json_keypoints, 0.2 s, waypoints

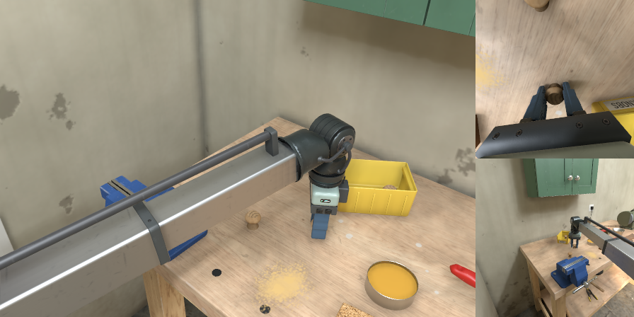R 280 902 900, 0 0 -100, -59 81 0, 33. Camera 606 306 1521, -56 60 -56, 73 68 0
{"arm": {"points": [279.9, 902.6, 1019.8, 295.6, 880.5, 899.9, 264.2, 923.5, 899.7]}}

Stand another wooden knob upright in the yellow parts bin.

{"arm": {"points": [279.8, 902.5, 1019.5, 285.6, 893.9, 899.6, 273.8, 910.1, 899.5]}}
